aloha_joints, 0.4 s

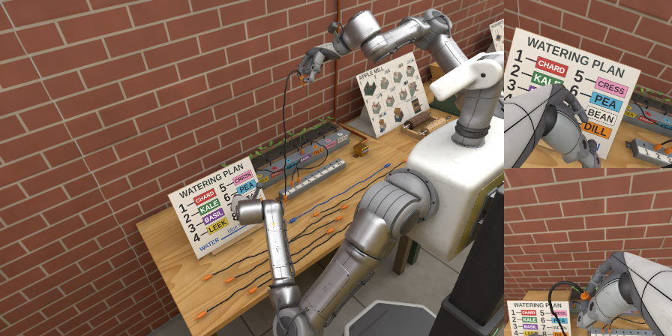R joints 110 49 -62 123 75 -80 132, 544 89 584, 11 62 -78, 97 -22 -4, 2, tips 18 38 122, 20 63 123, 7 49 67, -11 47 60. L joints -1 42 1 130 44 -66 75, 559 327 178, 26 -70 -66, -89 -44 12, 19, tips 16 -26 122, 18 -75 124, 7 -47 80, -11 -43 71. Torso joints 764. Base. Camera -227 740 1003, 70 -38 -60, -55 -83 -12
[-0.009, 0.741, 0.010, 2.277, 0.761, -1.144, 1.305, 0.18, 0.016, -0.026, 0.122, 0.018, -0.075, 0.124, 0.007, -0.047, 0.080, -0.011, -0.043, 0.071, 1.916, 0.847, -1.085, 2.143, 1.313, -1.394, 2.302, 0.02, 0.018, 0.038, 0.122, 0.020, 0.063, 0.123, 0.007, 0.049, 0.067, -0.011, 0.047, 0.060, 0.764, 0.000, 0.000, 0.000]

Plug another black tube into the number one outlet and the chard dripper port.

[-0.043, 0.779, 0.048, 2.256, 0.836, -1.098, 1.230, 0.18, 0.016, -0.026, 0.122, 0.017, -0.075, 0.124, 0.007, -0.047, 0.080, -0.011, -0.043, 0.072, 1.938, 0.814, -1.075, 2.101, 1.320, -1.396, 2.307, 0.00, 0.019, 0.047, 0.118, 0.021, 0.055, 0.119, 0.007, 0.049, 0.067, -0.011, 0.047, 0.060, 0.764, 0.000, 0.000, 0.000]
